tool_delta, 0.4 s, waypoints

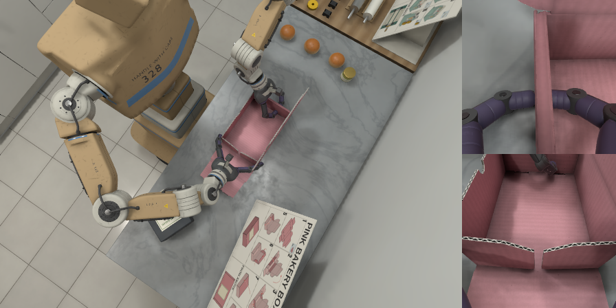R 34 1023 211, 48 54 69, 82 0 -57, 126, tips 0 -87 138, 0 87 139. L 177 1053 361, 53 73 -42, -57 -6 -82, 5, tips 0 12 128, 0 -10 129. Base. Camera 1068, 0 98 19, 100 0 0

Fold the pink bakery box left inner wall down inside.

R500500500t500505503i500488505 L489500512500503500495t500496499i500510495 B500500500
